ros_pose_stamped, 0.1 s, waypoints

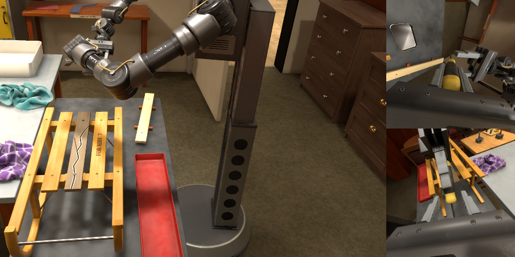R 543 -55 1062, 0 86 -51, 100 -1 0, 50. L 542 -15 1071, -1 -82 -57, 0 -57 82, 29. Base. Camera 179 1481 1744, -5 -84 -54, -100 0 8
right_pose: {position: {x: 0.5429, y: -0.0553, z: 1.0615}, orientation: {x: -0.617, y: -0.611, z: -0.351, w: 0.351}}
right_gripper: {position: 0.0503}
left_pose: {position: {x: 0.5420, y: -0.0154, z: 1.0707}, orientation: {x: 0.887, y: -0.003, z: -0.006, w: 0.462}}
left_gripper: {position: 0.0288}
base: {forward: 0.0000, left: 0.0000, turn_left: 0.000}

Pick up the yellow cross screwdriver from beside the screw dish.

right_pose: {position: {x: 0.5415, y: -0.0867, z: 1.0783}, orientation: {x: -0.617, y: -0.611, z: -0.351, w: 0.350}}
right_gripper: {position: 0.0343}
left_pose: {position: {x: 0.5421, y: -0.0132, z: 1.0715}, orientation: {x: 0.887, y: -0.011, z: 0.000, w: 0.462}}
left_gripper: {position: 0.0002}
base: {forward: 0.0000, left: 0.0000, turn_left: -0.001}
